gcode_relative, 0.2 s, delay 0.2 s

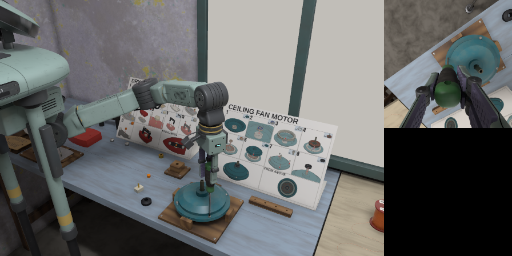R 311 -583 998, 0 0 -100, 56 83 0, 31. Base. Camera -385 -944 1569, 76 46 -47, 51 -86 -2

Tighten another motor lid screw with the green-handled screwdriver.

G91 G1 X-0.7 Y0.8 Z0.0 A0.0 B0.1 C-7.5 S21.9
